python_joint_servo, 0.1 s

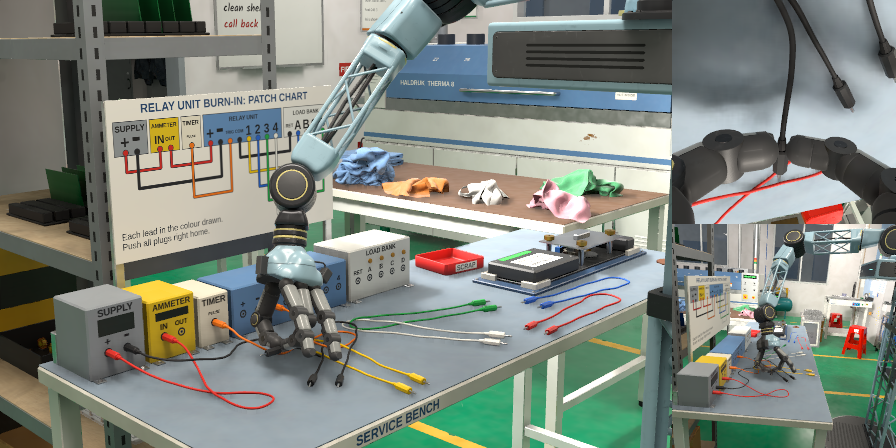R joints 11 89 39 92 -55 30 -133, 572 295 47, -25 29 -92, -97 -11 23, 4, tips 0 -16 158, 30 101 174, 0 12 160, -30 104 172. Torso joints 847. Base. Camera -629 1091 571, 78 -59 -21, -61 -79 -1
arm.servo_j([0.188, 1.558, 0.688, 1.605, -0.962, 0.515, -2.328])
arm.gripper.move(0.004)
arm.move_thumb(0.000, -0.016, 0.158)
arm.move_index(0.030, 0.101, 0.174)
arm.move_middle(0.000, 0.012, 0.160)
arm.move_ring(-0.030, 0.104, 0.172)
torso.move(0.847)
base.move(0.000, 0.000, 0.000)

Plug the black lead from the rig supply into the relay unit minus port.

arm.servo_j([0.188, 1.535, 0.689, 1.626, -0.955, 0.507, -2.304])
arm.gripper.move(0.000)
arm.move_thumb(0.000, -0.010, 0.154)
arm.move_index(0.030, 0.097, 0.176)
arm.move_middle(0.000, 0.004, 0.156)
arm.move_ring(-0.030, 0.098, 0.175)
